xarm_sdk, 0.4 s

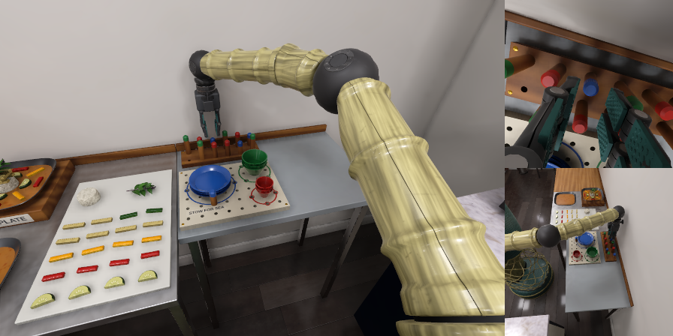R 931 94 98, -2 -1 -100, 17 -98 0, 32. Base. Head -4 39. Camera 137 -5 547, 77 -5 -63, -7 -100 0
arm.set_servo_cartesian([930.9, 94.0, 97.9, 179.7, 1.1, 10.0])
arm.set_gripper_position(241)
base.move(0.0, 0.0, 0.0)
head.move(-4.0, 39.0)

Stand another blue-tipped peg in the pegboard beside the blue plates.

arm.set_servo_cartesian([935.8, 94.1, 63.2, 179.8, 0.4, 9.9])
base.move(0.1, 0.0, 0.0)
